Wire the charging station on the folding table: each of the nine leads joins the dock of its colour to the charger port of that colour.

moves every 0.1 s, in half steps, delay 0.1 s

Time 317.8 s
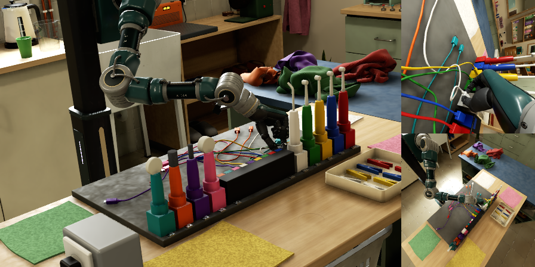C519 R540656658528587459578505563000t517538624i516560625m507546563r490543555l478542550e431609685

R502500494t500520492
hold
hold
R502498490t500528486i506469485l501500501
R505496486t501531484i507467482
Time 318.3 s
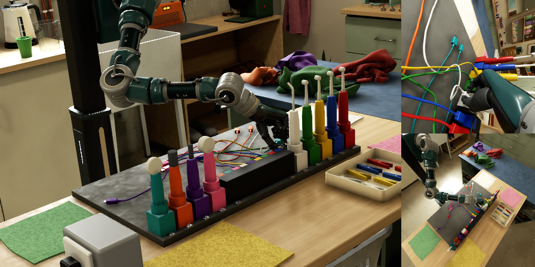C519 R540656658528587459578505563000t518538624i515560625m507546563r490543555l478542550e432609685

R507494482i507466482
R509498482
R507500484
Rt499530484
hold
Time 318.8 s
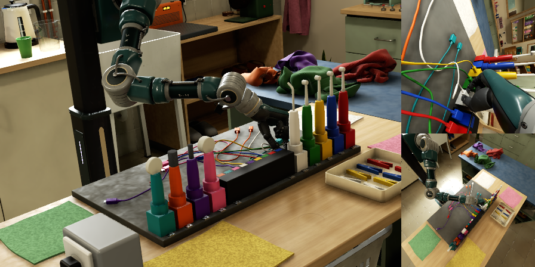C519 R541655656528587459578505563000t518539623i516560625m507546563r490543556l478542551e433609685

hold
R498500492t501532483i507464480
R499500488
R501500488
R505500488
